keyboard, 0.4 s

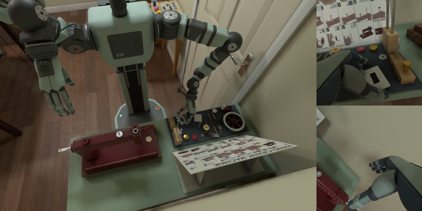R -247 370 262, 0 100 0, 24 0 -97, 81, tips 13 -10 103, 18 89 104, 3 90 105, -11 90 102. L 140 825 430, -54 76 -35, -51 3 86, 47, tips 13 1 105, 13 -80 106, 5 -37 62, -8 -34 55. Base. Camera 849, 0 85 53, 100 0 0

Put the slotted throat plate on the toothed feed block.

L> d1 f4 x1
